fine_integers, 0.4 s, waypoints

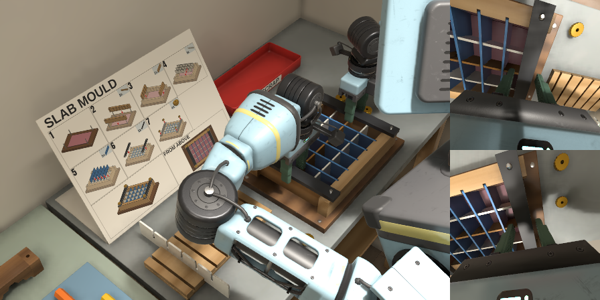R 496 -183 79, 0 0 -100, 15 -99 0, 44. L 460 67 79, 0 -1 -100, -14 99 -1, 44. Base. Camera -92 717 971, 55 -46 -70, -66 -75 -2
49642,-18271,7902,31308,2287,-13,4363,46010,6741,7889,-2249,31320,-150,4367,0,0,0

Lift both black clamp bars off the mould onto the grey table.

49654,-18288,7940,31316,2244,-18,363,46023,6767,7896,-2258,31314,-162,367,-10,-2,0
